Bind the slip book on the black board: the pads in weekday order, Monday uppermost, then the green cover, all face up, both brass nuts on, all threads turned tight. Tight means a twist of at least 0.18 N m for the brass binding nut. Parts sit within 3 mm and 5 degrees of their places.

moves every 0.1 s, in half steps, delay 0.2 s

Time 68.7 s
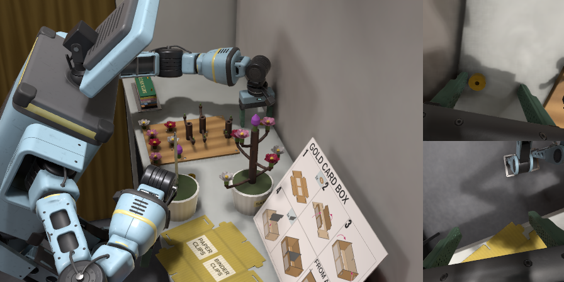C537 R458780508480598499494500600110e436738440 L537796667500600500403500476076e463747689

L500500500500500500469
hold
hold
hold
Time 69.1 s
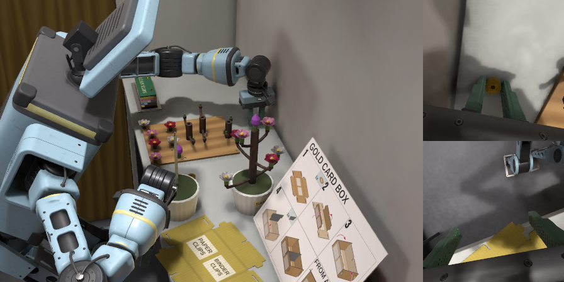C537 R458780508480598499494500600110e436738440 L537796667500600500403500476024e463747689

L500496500500500500492
L500486500
L496466503500496500500
L487442508500492500500
L472424515500486500500e484470530
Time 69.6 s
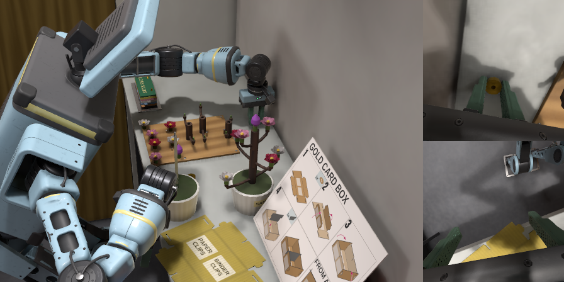C537 R458780508480598499494500600110e436738440 L537794667500600500403500476023e463747689

L455420525500480500500e472470543
L439426535500474500500e459476553
L426446543500472502500e444480562
L417466548500474502500e429480568
